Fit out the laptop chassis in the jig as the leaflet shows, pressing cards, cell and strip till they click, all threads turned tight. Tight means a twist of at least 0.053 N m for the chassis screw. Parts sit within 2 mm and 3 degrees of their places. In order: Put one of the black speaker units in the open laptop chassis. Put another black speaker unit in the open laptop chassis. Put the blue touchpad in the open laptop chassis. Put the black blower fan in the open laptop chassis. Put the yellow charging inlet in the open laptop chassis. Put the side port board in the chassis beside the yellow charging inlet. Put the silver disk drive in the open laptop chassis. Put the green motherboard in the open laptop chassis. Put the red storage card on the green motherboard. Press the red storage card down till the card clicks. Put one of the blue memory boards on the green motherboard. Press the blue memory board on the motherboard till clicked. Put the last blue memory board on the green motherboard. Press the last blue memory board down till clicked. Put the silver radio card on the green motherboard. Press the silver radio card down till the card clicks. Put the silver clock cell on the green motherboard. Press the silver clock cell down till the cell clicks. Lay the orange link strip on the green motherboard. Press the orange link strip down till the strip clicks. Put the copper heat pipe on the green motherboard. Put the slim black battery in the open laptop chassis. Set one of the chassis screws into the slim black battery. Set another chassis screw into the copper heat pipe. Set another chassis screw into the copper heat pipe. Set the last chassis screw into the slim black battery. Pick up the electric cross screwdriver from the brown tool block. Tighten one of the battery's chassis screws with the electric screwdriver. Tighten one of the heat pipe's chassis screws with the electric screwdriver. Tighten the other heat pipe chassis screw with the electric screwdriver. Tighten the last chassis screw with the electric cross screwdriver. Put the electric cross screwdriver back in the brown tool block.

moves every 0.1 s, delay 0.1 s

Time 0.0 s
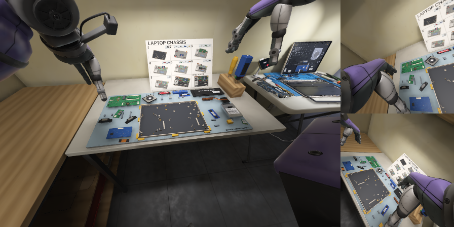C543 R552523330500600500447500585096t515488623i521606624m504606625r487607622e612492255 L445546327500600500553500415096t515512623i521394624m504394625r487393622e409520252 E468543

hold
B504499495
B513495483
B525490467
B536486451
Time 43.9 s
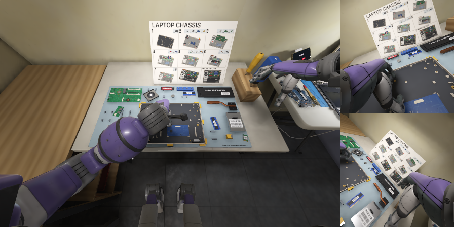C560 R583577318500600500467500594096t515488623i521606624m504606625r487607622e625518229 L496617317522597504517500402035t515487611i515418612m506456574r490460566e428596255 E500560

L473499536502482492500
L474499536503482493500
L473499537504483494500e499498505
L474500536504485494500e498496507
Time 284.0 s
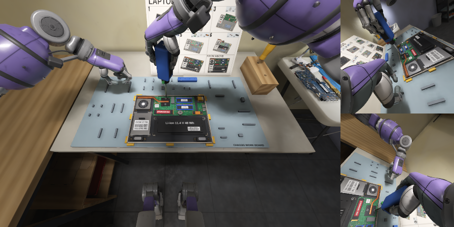C560 R496557324505599511409500542036t516521625i520571625m504572625r487569621e586530294 L451587332500600500402500482004t517467607i518439608m507457574r490460566e393549267 E500560

hold
R500500500501500500500
hold
hold
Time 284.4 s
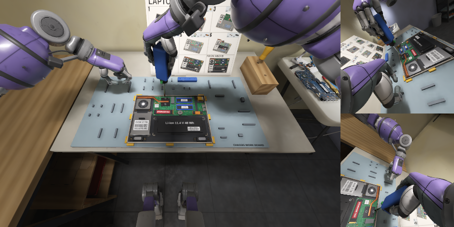C560 R495557325505599511409499542036t516521625i520571625m504572625r487569621e585530295 L451587332500600500402500482004t517467607i518439608m507457574r490460566e393549267 E500560

Rt501542483r501494499
hold
R501499498
R502500498
hold
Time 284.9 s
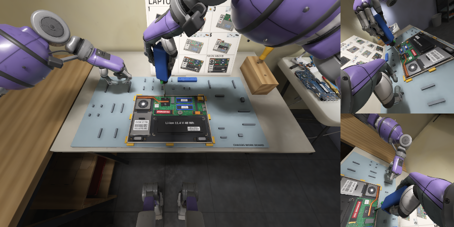C560 R495557325505599512409499542036t516521625i520571625m504572626r487569622e585530295 L451587332500600500402500482004t517467607i518439608m507457574r490460566e393549267 E500560

hold
R500500499t500542483r501493498
R500501499
R500502500
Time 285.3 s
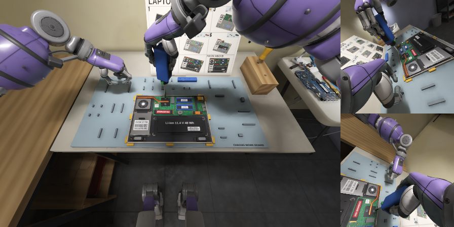C560 R496558325505599512409499542036t515521624i520571625m504572626r487570622e586531294 L451587332500600500402500482004t517467607i518439608m507457574r490460566e393549267 E500560

hold
R500500500
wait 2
R500497500
R500496500
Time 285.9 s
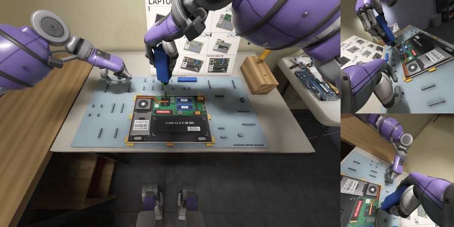C560 R496559325505599512409499542036t515521624i521571625m504572626r488570622e586531294 L451587332500600500402500482004t517467607i518439608m507457574r490460566e393549267 E500560

hold
R499498500
hold
hold
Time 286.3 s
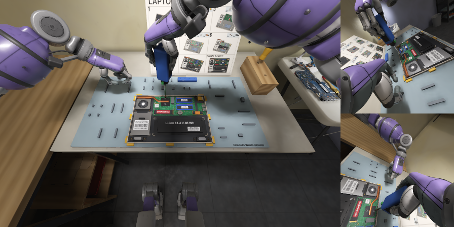C560 R496558325505599512409499542036t515521624i521571625m504572626r488570622e586531294 L451587332500600500402500482004t517467607i518439608m507457574r490460566e393549267 E500560

R500500500
R500501500
hold
R500501499
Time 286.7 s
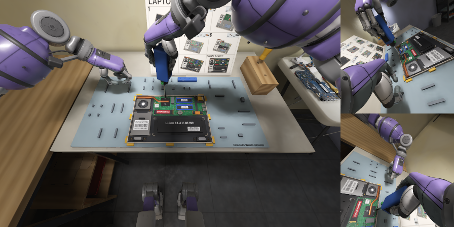C560 R496558325505599512409499542036t515521624i521571625m504572626r488570622e586531294 L451587332500600500402500482004t517467607i518439608m507457574r490460566e393549267 E500560

hold
hold
Rt502542483
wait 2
R500497500
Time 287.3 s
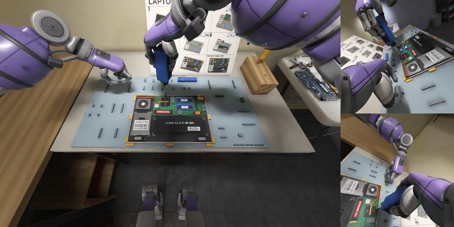C560 R496559325505599512409499542036t515521624i521571625m504572626r488570622e586531294 L451587332500600500402500482004t517467607i518439608m507457574r490460566e393549267 E500560

R500496500
hold
R500498500
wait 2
R500500500
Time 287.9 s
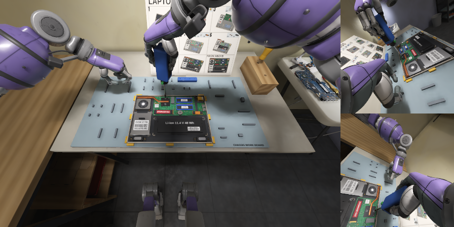C560 R496558325505599512409499542036t515521624i521571625m504572626r488570622e586531294 L451587332500600500402500482004t517467607i518439608m507457574r490460566e393549267 E500560

R500501500
hold
R500501500
hold
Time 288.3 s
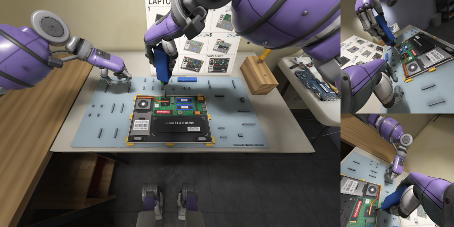C560 R496558325505599512409499542036t515521624i521571625m504572626r488570622e586531294 L451587332500600500402500482004t517467607i518439608m507457574r490460566e393549267 E500560

hold
hold
R500500499
R500502499e502498499
R500503500
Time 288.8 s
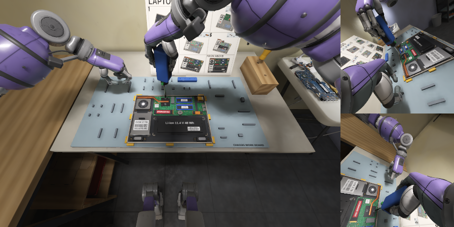C560 R496559325505599512409499542036t515521624i521571625m504572626r488570622e586531294 L451587332500600500402500482004t517467607i518439608m507457574r490460566e393549267 E500560

R500504500
R500506500
R501507500
R501507500
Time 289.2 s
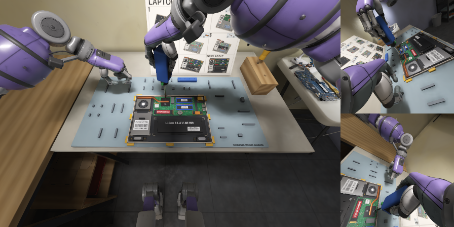C560 R495559325504599512409499542036t514521624i520571625m504572626r488570622e586531294 L451587332500600500402500482004t517467607i518439608m507457574r490460566e393549267 E500560

hold
Rt504542483
hold
hold
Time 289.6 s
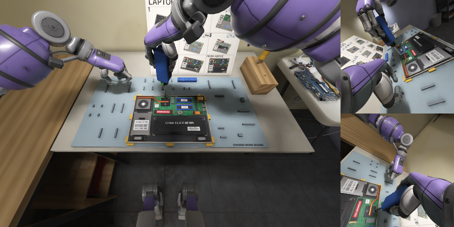C560 R496559325504599512409499542036t515521624i520571625m504572625r488570622e586531294 L451587332500600500402500482004t517467607i518439608m507457574r490460566e393549267 E500560

hold
hold
hold
hold
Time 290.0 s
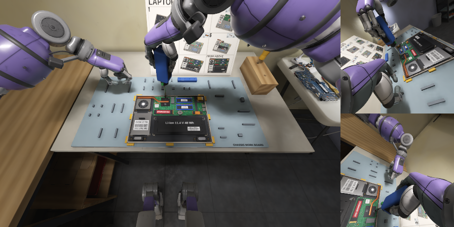C560 R496560325504599512409499542035t515521624i520571625m504572625r488569622e586531294 L451587332500600500402500482004t517467607i518439608m507457574r490460566e393549267 E500560

hold
hold
hold
hold
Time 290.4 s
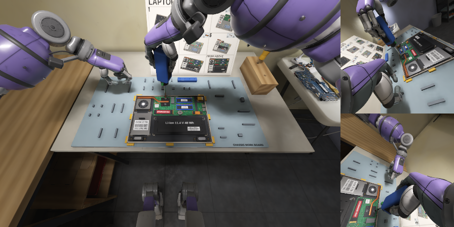C560 R496560325504599512409499542035t515521624i520571625m504572625r488569622e586531294 L451587332500600500402500482004t517467607i518439608m507457574r490460566e393549267 E500560

hold
hold
hold
hold
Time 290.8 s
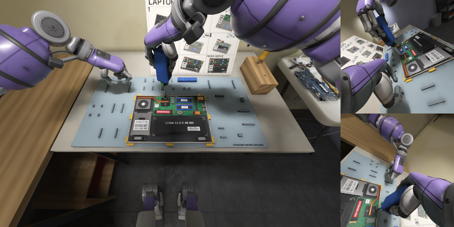C560 R496560325504599512409499542035t515521624i520571625m504572625r488569622e586531294 L451587332500600500402500482004t517467607i518439608m507457574r490460566e393549267 E500560

hold
hold
hold
hold
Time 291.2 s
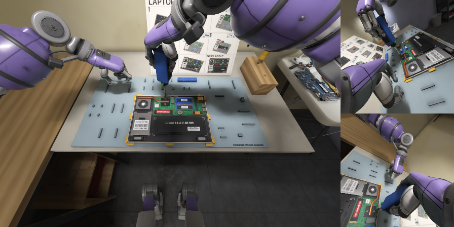C560 R496560325504599512409499542035t515521624i520571625m504572625r488569622e586531294 L451587332500600500402500482004t517467607i518439608m507457574r490460566e393549267 E500560

hold
hold
hold
hold
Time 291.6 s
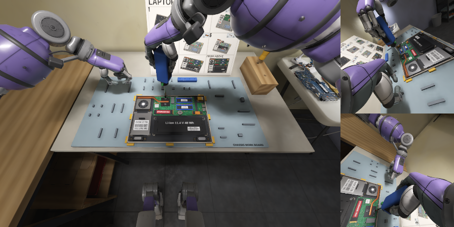C560 R496560325504599512409499542036t515521624i521571625m504572625r488569622e586531294 L451587332500600500402500482004t517467607i518439608m507457574r490460566e393549267 E500560

hold
hold
hold
hold
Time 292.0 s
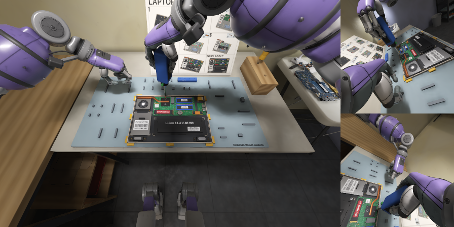C560 R496560325505599512409499542036t515520624i521571625m504571625r488569622e586531294 L451587332500600500402500482004t517467607i518439608m507457574r490460566e393549267 E500560

hold
hold
hold
hold
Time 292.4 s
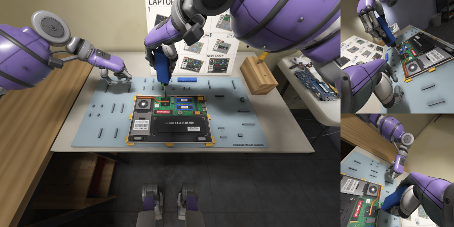C560 R496560325504599512409499541036t511520624i521569625m505572625r488570622e586532294 L451587332500600500402500482004t517467607i518439608m507457574r490460566e393549267 E500560

hold
Rt512544483i498480493m500487496r501492498
Rt517544483
Rt522545483
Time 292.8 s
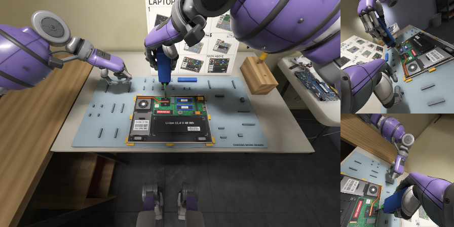C560 R496561325504599512409498540035t501519623i521565624m506572625r488571622e586532294 L452587332500600500402500482004t517467607i518439608m507457574r490460566e393549267 E500560

Rt524545483i499483495
hold
Rt525546482m498486496
Rt526546482
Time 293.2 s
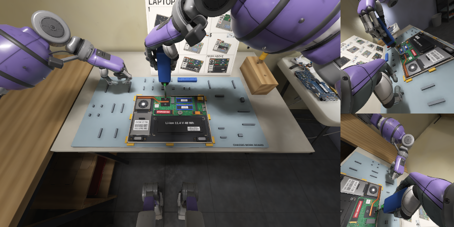C560 R495560325503599512408498540035t503519623i521566625m506572625r488571622e587532294 L451587332500600500402500482004t517467607i518439608m507457574r490460566e393549267 E500560

hold
Rt526546481i499482494
hold
hold
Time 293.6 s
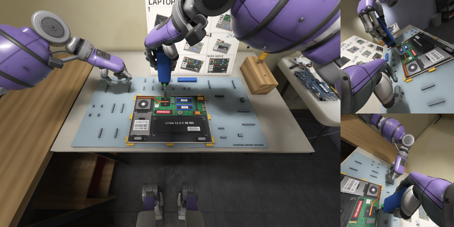C560 R495560325503599512408498539035t504519623i521566625m506572625r488570622e587532294 L451587332500600500402500482004t517467607i518439608m507457574r490460566e393549267 E500560

hold
hold
hold
hold
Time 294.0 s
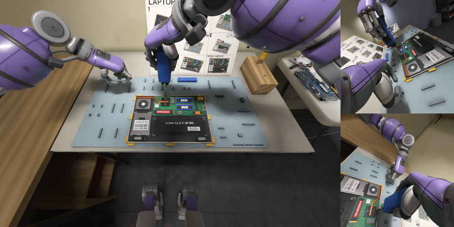C560 R495560325504599512408498539036t505519624i521566625m506572625r488570622e586532294 L451587332500600500402500482004t517467607i518439608m507457574r490460566e393549267 E500560

hold
hold
R501502501500499499500
R501501501500496499500t524540486i498485496m498488497r500494498
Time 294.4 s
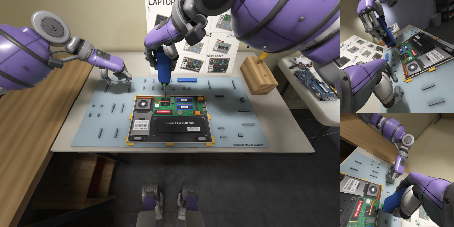C560 R495560325504599512408499539036t506519624i521567625m506572625r488570622e586532294 L451587332500600500402500482004t517467607i518439608m507457574r490460566e393549267 E500560

R501500500500494500500t521532491i498490497m498490498r500495499
R501499500500494500500t518526494i499492498m498492498r501496499
R501499500500494499500t515522496i499494499m498493499r501497499
R501498500500494499500t512519497i499494499m499494499
